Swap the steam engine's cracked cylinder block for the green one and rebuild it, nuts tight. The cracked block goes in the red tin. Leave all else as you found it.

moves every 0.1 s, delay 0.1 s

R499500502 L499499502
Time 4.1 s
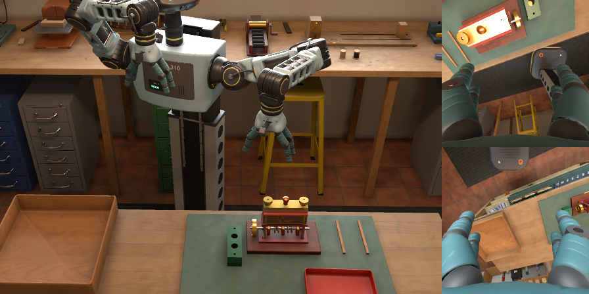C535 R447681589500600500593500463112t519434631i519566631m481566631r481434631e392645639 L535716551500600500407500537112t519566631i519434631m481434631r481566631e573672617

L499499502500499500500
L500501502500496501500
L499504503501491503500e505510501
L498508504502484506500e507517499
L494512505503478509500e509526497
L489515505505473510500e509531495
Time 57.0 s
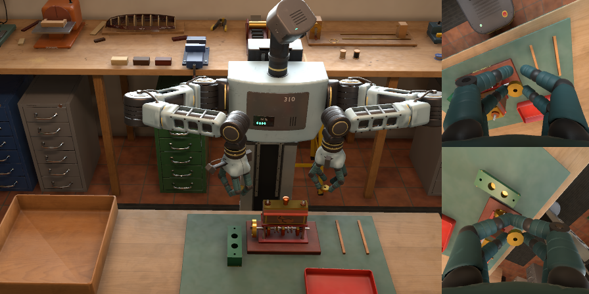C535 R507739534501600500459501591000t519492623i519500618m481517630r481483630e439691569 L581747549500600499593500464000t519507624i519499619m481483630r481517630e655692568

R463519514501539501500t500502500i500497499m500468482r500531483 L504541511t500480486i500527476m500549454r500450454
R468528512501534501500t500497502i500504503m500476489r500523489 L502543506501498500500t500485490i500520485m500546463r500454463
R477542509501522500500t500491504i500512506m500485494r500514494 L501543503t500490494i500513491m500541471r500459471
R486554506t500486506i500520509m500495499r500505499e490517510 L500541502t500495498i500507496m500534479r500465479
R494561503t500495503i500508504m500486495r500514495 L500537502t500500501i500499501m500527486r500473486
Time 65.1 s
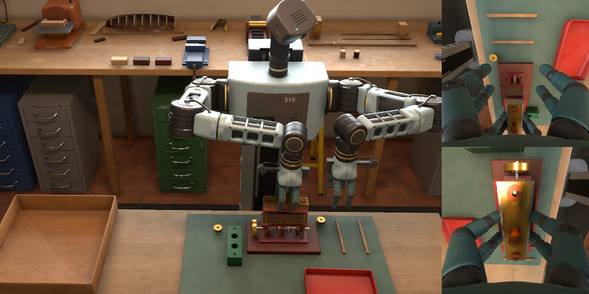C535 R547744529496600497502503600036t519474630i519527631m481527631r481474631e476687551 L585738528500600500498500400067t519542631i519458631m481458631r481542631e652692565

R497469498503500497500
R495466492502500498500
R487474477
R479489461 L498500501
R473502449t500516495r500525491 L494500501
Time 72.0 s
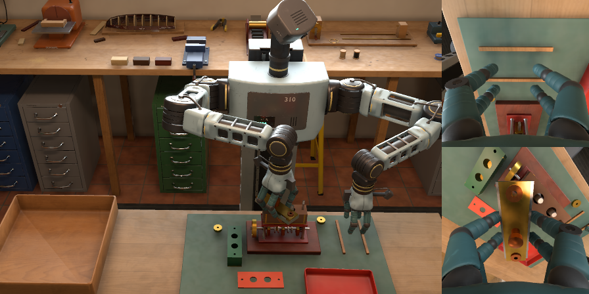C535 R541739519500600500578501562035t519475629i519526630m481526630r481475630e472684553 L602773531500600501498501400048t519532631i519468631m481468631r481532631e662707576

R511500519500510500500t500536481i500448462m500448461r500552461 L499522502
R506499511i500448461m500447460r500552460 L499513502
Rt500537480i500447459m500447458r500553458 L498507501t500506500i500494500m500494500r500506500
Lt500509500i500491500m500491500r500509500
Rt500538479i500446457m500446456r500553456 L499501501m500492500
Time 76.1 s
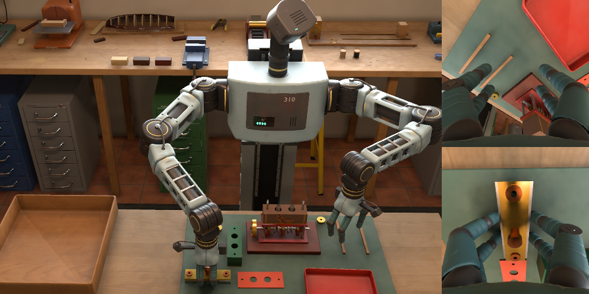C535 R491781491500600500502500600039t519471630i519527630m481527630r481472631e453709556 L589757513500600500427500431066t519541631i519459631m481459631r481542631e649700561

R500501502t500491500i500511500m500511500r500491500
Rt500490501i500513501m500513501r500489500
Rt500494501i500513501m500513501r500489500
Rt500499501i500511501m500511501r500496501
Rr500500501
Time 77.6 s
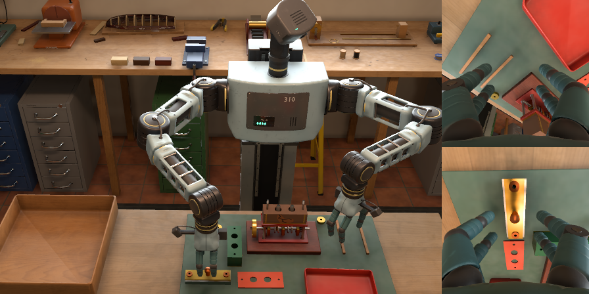C535 R491767491501600499502501600058t519463631i519538631m481538631r481463631e452703557 L590757513500600500427500431066t519541631i519459631m481459631r481542631e649700561

R499495501
hold
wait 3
Lt500504501i500496501m500497501r500503501
Lt500512502i500488502m500488502r500511502
Lt500519501i500480501m500481501r500519501
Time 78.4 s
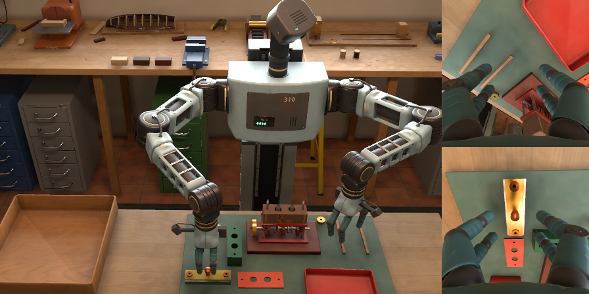C535 R491765491500600499502501600058t519463631i519537631m481538631r481463631e452702557 L590757513500600500427500431071t519544632i519457631m481457632r481543632e649700561

Lt500520499i500480499m500479499r500521499
Li500486498
hold
hold
hold
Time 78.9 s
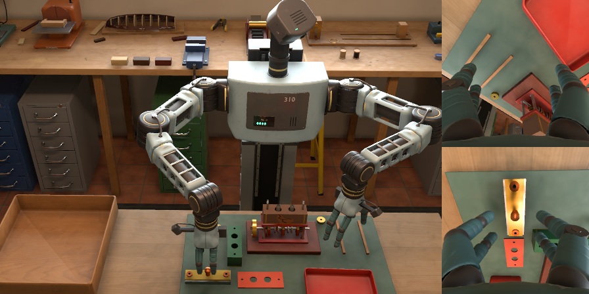C535 R491765491500600499502501600058t519463631i519537631m481538631r481463631e452702557 L590757513500600500427500431112t519566631i519435631m481435631r481566632e649700561

R500495502 L496500498500503500500t500494500i500506500m500505500r500495500
R500489502t500506500i500494500m500494500r500506500 L491500495499506500500t500488500i500512500m500512500r500488500
R500479505t500512500i500488500m500488500r500512500 L481501488499512500500t500489500i500512500
R501473509500502500500t500512500i500488500m500488500r500512500 L473502482498517500500t500489499i500511499m500510499r500490499
R501472517500506500500t500512500i500488500m500488500r500512500 L466502478498521499500t500489499i500511499m500510499r500490499
R502476525500511500500t500510500i500488500m500488500r500512500 L463502476497523499500t500489495i500512494m500511497r500490498
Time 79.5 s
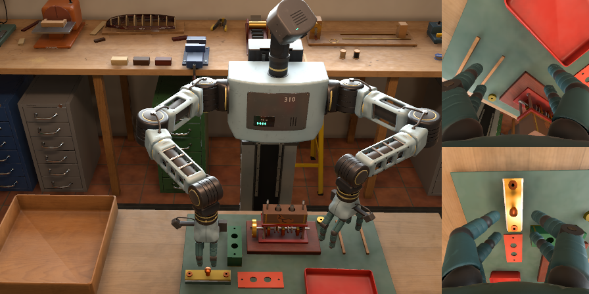C535 R491758493500600499504501600037t519474631i519527631m481528631r481473631e449699559 L583758508500600499417500444086t519551631i519449631m481447631r481553631e641701555

R502480532500514500500t500512496i500482494m500482494r500518494 L461502476497525499500t500487487i500513488m500512491r500489492
R502483535501515500500t500504500i500496500m500495500r500504500 L461503477497525500500t500483483i500517483m500515485r500486486
R502485536501515500500t500511497i500484494m500483494r500516494 L460505479497524500500t500486485i500514485m500516483r500484483
R503485536501515500500t500522490i500469482m500469482r500531482 L459506482497522500500t500490490i500511489m500513487r500487486
R503486536501515500500t500505499i500492498m500492498r500508498 L457507486497517500500t500492495i500509493m500509491r500490490
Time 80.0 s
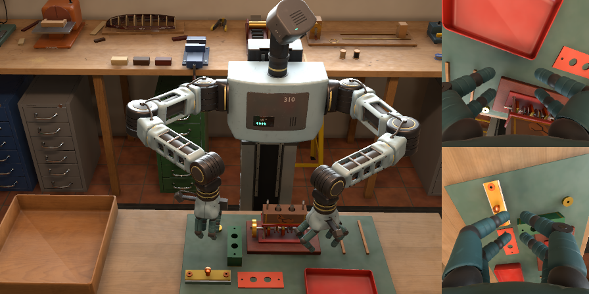C535 R492750506500600498525501597004t519489629i519509628m481509628r481491628e441695566 L565760497501600496403500478042t519528613i519470614m481469616r481532617e623702547

R503486537501515500500t500490504i500512505m500511505r500489505e487492515 L456509491498511500500t500498498i500507496m500508495r500491494
R503486536501515500500i500513505m500512504r500488504 L455511496499507500500t500498499i500502498m500502498r500497497
R503486534501514500500m500510503r500490503 L455512499499506500500t500498499i500502499m500502498r500498498
R503489527501511500500m500505501r500495501 L455512500498506501500t500499499m500502499r500498499
R503493519501507500500i500502501m500501501r500499501 L456512501498506501500t500497498i500505497m500506497r500494497
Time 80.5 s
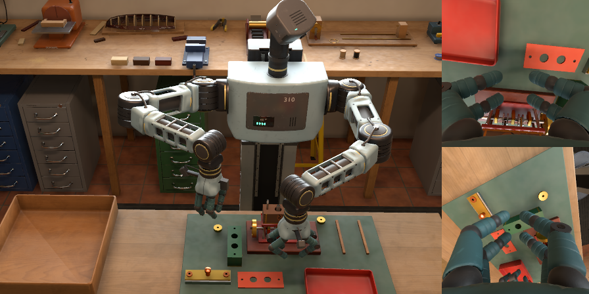C535 R493743522500600499545502589016t519484631i519516631m481516631r481484631e435693573 L545764494501600495400501494029t519523609i519477609m481476609r481524609e603705545

R502496510501504500500 L459514501498506501500t500499500i500501500m500501500r500499500
L465517501499505500500m500501500r500499500
L475521501499504500500m500499501r500501501
L485522501
L494521502
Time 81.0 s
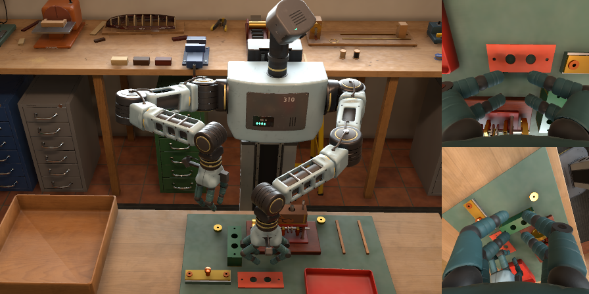C535 R493742525500600499550501587018t519483631i519517631m481516631r481484631e435692574 L529772494500600494400500501027t519522609i519479609m481479609r481521609e586710547

L498517501
L500511501
L501504501
hold
hold
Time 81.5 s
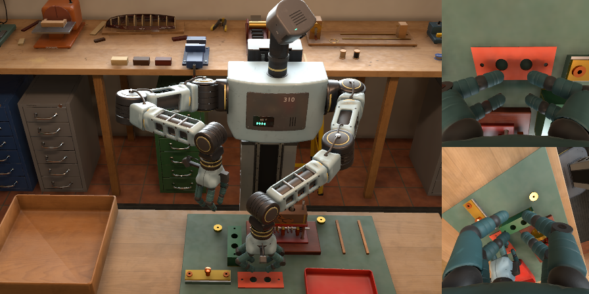C535 R493742525500600500550501587018t519483631i519517631m481516631r481484631e435692574 L528778494500600494400500502027t519522609i519479609m481479609r481521609e585713548

hold
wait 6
R502499501 L502499502
hold
hold
L502500501
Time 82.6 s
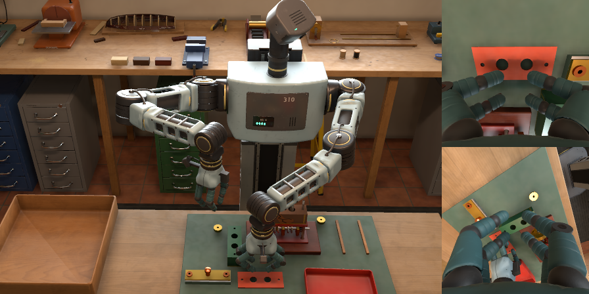C535 R494742525500600500550501587018t519483631i519517631m481516631r481484631e435692573 L528778493500600493400500502027t519522609i519479609m481479609r481521609e585713548

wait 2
L502503502501500500500
L502507502502499500500
L502514502504499500500
L502518501504499501500
L502517501503499501500
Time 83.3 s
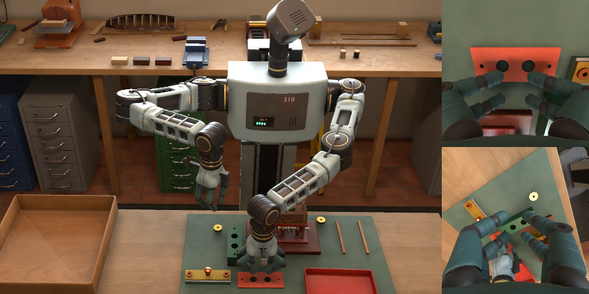C535 R494742525500600500550501587018t519483631i519517631m481516631r481484631e435692573 L528781494500600496400500501027t519522609i519479609m481479609r481521609e583714548

L502513501
L502508502
L502505502
hold
hold
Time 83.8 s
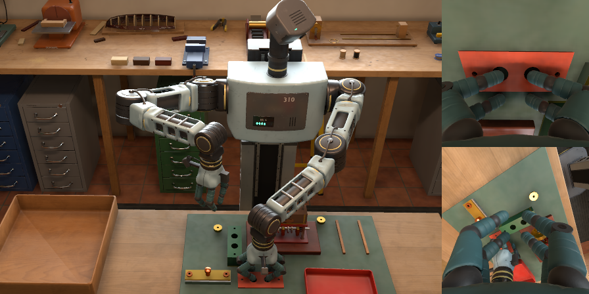C535 R494742525500600500550501587018t519483631i519517631m481516631r481484631e435692573 L529787493499600499400499500027t519522609i519479609m481479609r481521609e580718550

hold
hold
L501500502
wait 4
L501500502500500500500
hold
hold
hold
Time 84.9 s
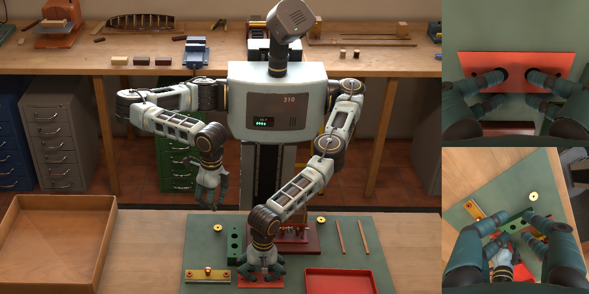C535 R494742525500600500550501587018t519483631i519517631m481516631r481484631e435692573 L529787493500600499400500500027t519522609i519479609m481478609r481521609e579718550

Lt500495500i500505500m500505500r500495500
hold
Lt500495500i500505500r500495500
Lt500495500i500505500m500505500r500495500
Lt500495500i500505500m500505500r500495500
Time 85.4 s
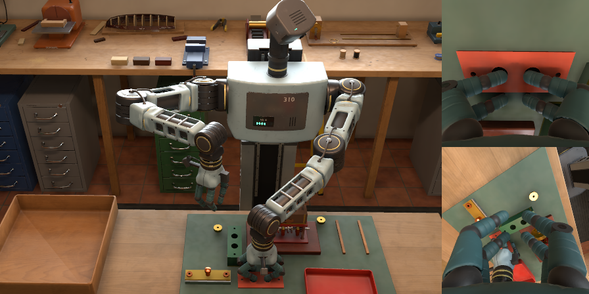C535 R494742525500600500550501587018t519483631i519517631m481516631r481484631e435692573 L528787494500600499400500500016t519516609i519484609m481483609r481516609e579718550

Lt500495500i500505500r500495500
Lt500501500i500499500m500505500r500495500
Lm500505500r500495500
Li500499499r500495500
Lm500505500r500495500
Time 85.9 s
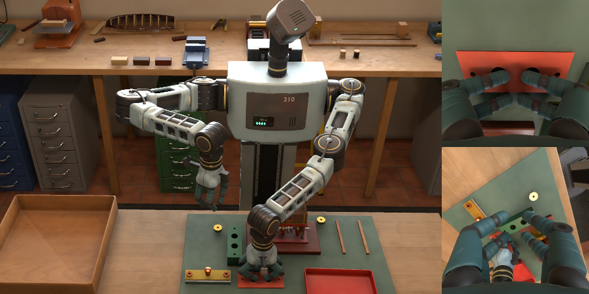C535 R494742525500600500550501587018t519483631i519517631m481516631r481484631e435692573 L529787493500600499400500500014t519515609i519485609m481490609r481509609e579718550

Lm500505500r500495500
L502500502
Lt500498499i500502499m500501499r500499499
Lt500497498i500504498m500502497r500497497
hold
Li500504499m500503498
Lt500498500
hold
Li500502499
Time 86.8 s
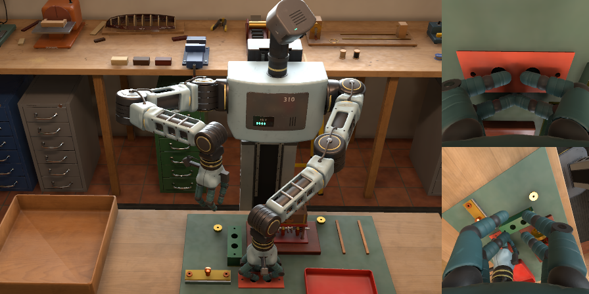C535 R494742525500600500550501587018t519483631i519517631m481516631r481484631e435692573 L529787494500600499400500500009t519513608i519487608m481493608r481506608e580718550

Lr500497498
Li500503499
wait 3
L501499501
L501496501
L501493502
L502491502
L502489502
L502488502
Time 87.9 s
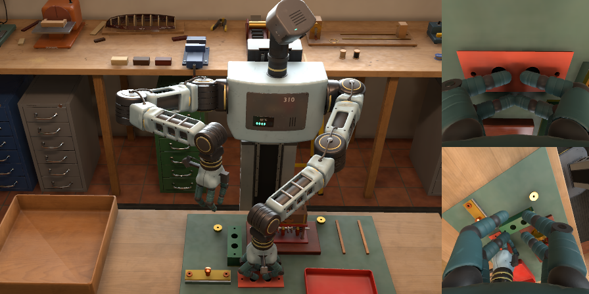C535 R494742525500600500550501587018t519483631i519517631m481516631r481484631e435692573 L529785493500600499400500500009t519513609i519488608m481493608r481506608e581716550

L501487502
L502488502
hold
L502496502
hold
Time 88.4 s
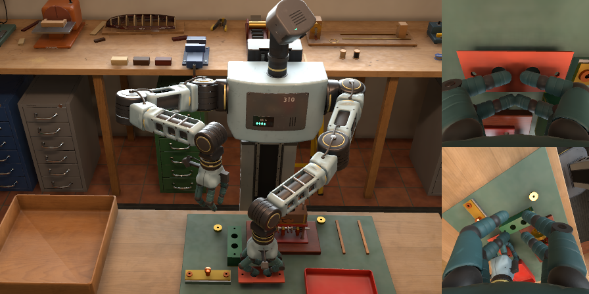C535 R494742525500600500550501587018t519483631i519517631m481516631r481484631e435692573 L529781494500600499400500500009t519513609i519488608m481493608r481506608e582714549

hold
hold
L503495503
L506490505
L512482507
L517477508
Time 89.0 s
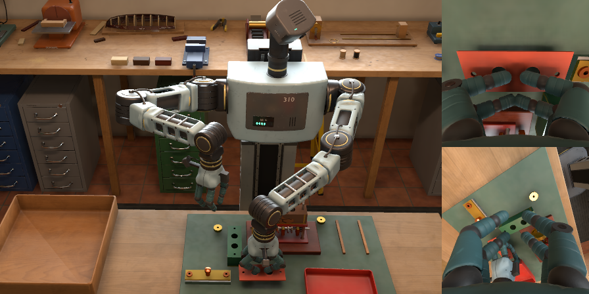C535 R494742525500600500550501587018t519483631i519517631m481516631r481484631e435692573 L530777494500600499400500500009t519513609i519488608m481493608r481506608e586713547

L523476509
L529478510
L540485509
L549491508
R502500501500500500500 L556495508501501500500
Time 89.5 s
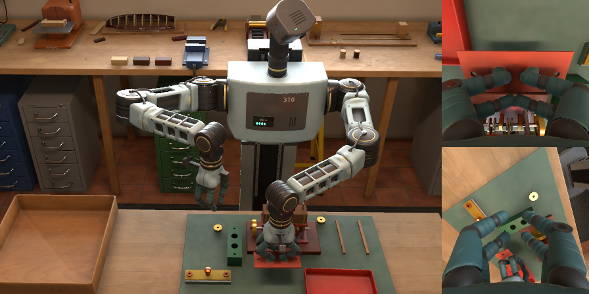C535 R494742525500600500550501587018t519483631i519517631m481516631r481484631e435692573 L544769498499600498400499500009t519513609i519488608m481493608r481506608e606708545

L559497508
L559498508
L559499508
L559499508501501499500
L558499510
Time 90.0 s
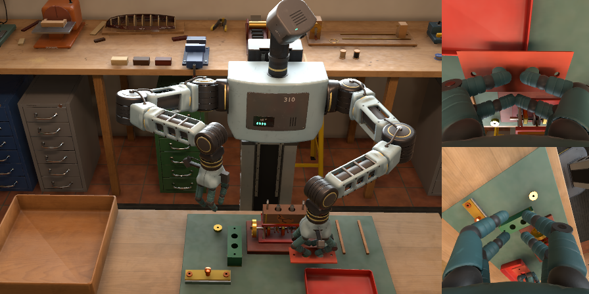C535 R494742525500600500550500587018t519483631i519517631m481516631r481484631e435692573 L570768501499600498400499501009t519513609i519488608m481493608r481506608e630706549

L556501516
R501499501 L553503523
R505498502500502500500 L546507531t500497498m500503498
R510497502500504500500 L539509537
R519495503500507500500 L530511542
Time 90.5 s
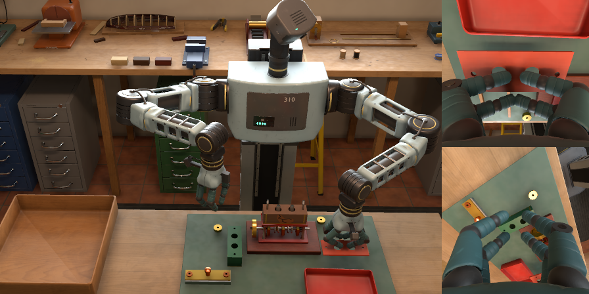C535 R496742525500600500551500586018t519483631i519517631m481516631r481484631e436692573 L592770511499600498400499502009t519513608i519487609m481493608r481506608e650707561

R527493503500510500500 L524513546
R534492504500512500500 L519514547e527501530
R537491504500513500500 L516514547
R537492504500513499500 L513513539
R537493503500513499500 L510514530
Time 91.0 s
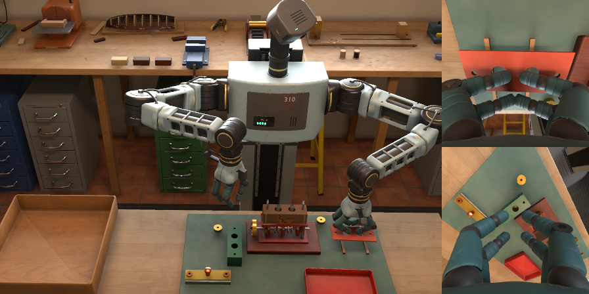C535 R510739526499600500566500575018t519483631i519517631m481516631r481484631e444688565 L600776531500600498400500502009t519512608i519487609m481493608r481506608e662708575

R537495503500512499500 L506515518
R537497501500511500500 L502516510
R537499500500509500500e530491485 L501516504
R537501500500508499500 L500513502
R537502499499508499500 L500510501
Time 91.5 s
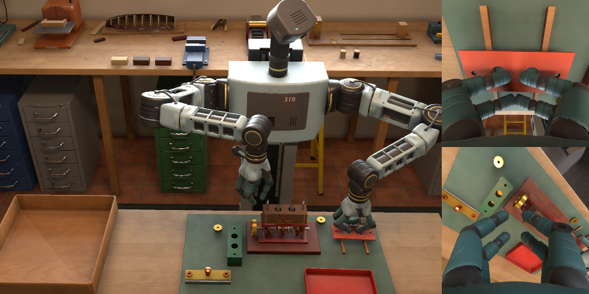C535 R527738526499600501577500563018t519483631i519517631m481516631r481484631e458685558 L602783535500600499400500502009t519512608i519487609m481493608r481506608e664710578

R537502499499508499500 L499506502
R537503499499508499500 L499503501
R535503499500507499500 Lt500499499m500503499r500497499
R527502499500505499500 Li500501500m500501500r500499500
R519501499500504499500 Lt500501500i500499500m500499500r500501500
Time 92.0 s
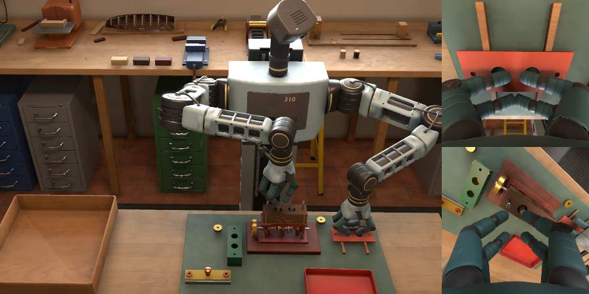C535 R543739525500600501584500554018t519483631i519517631m481516631r481484631e472684553 L602785535500600499400500502009t519513608i519487608m481493609r481506609e663711577

R509501500 L499497501t500503500i500496500m500497499r500503499
R503500501 L499493501t500506500i500494500m500495499r500505499
R500500501499500500500 L499487501t500509501i500490501m500487500r500514500
R499499502 L499482501t500506501i500494501
L499476501m500491501
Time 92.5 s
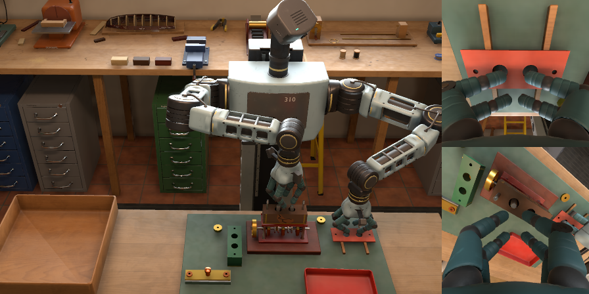C535 R546739525500600500585500553018t519483631i519517631m481516631r481484631e474684552 L602782535500600499400500502023t519520608i519480609m481485608r481514608e664710578

L499471501
L499468501
L499469501
L499475501
L499482501
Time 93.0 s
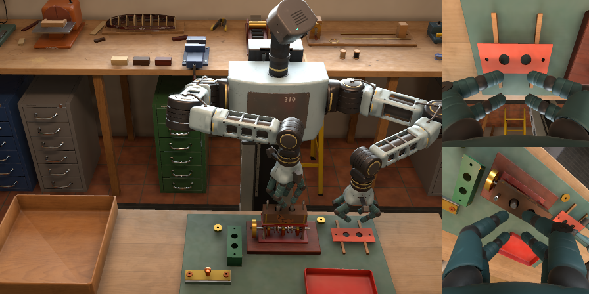C535 R546739525500600500585500553018t519483631i519517631m481516631r481484631e474684552 L602769535499600499400499502027t519521609i519479609m481479609r481521609e665707579

hold
hold
hold
L499499501
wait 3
R498500501
R497500501 L498500500
